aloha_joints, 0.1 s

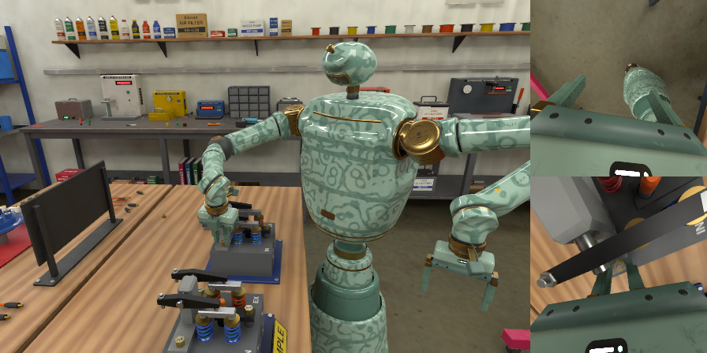R joints 79 26 -84 85 -144 122 166, 480 -152 126, -16 -14 -98, -52 85 -4, 25. L joints 41 111 -70 139 94 -64 70, 223 430 136, 0 0 -100, 30 -95 1, 110. Torso joints 358. Base. Camera 946 608 661, -61 -71 -35, -76 65 -1
[0.709, 1.941, -1.223, 2.418, 1.633, -1.121, 1.220, 1.00, 1.376, 0.453, -1.474, 1.481, -2.510, 2.129, 2.889, 0.23, 0.358, 0.000, 0.000, 0.000]

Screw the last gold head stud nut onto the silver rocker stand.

[0.709, 1.940, -1.223, 2.419, 1.633, -1.122, 1.221, 1.00, 1.386, 0.449, -1.476, 1.479, -2.508, 2.142, 2.892, 0.29, 0.358, 0.000, 0.000, 0.000]
